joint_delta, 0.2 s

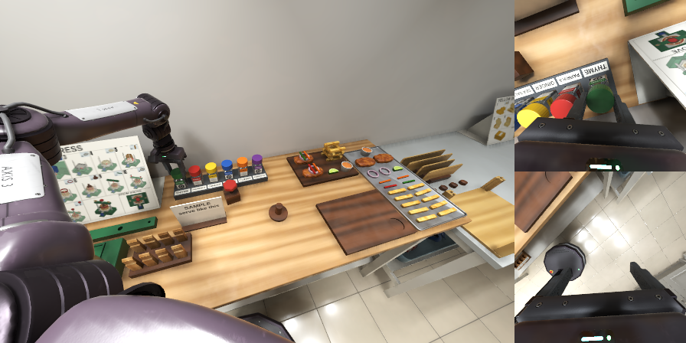R joints 6 130 -15 105 -72 37 103, 362 -507 268, 0 0 -100, 0 -100 0, 110. L joints 116 62 -135 70 -73 18 -71, 496 521 110, 0 0 -100, -23 97 0, 47. Torso joints 765. Base. Head 20 44. Camera 131 27 619, 67 25 -70, 34 -94 0

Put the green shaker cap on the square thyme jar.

R500500500501500499501500 L496501500499503500238495 B500500500
